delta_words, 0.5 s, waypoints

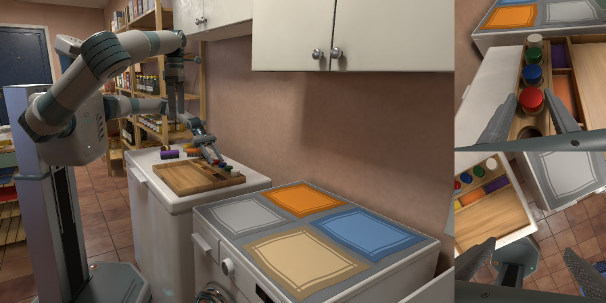R -190 158 1109, 0 100 0, -6 0 -100, 128. L -55 453 1439, 49 65 -58, -77 0 -64, 53. Base. Camera 505, 0 27 96, 100 0 0

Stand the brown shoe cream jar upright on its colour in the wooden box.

R left 1 tipaway 0 L left 5 up 36 away 5 tipnear 1 open 11 B500500500
